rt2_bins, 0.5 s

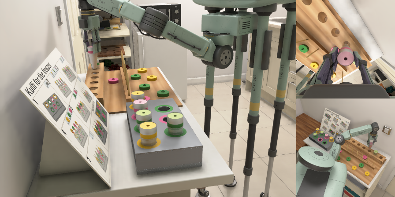R 657 -378 1044, 0 0 -100, 37 -93 0, 43. Base. Camera 1209 808 1296, -54 -75 -37, -80 60 -4

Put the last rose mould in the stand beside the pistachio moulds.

0 151 206 153 128 128 128 175 128 128 128
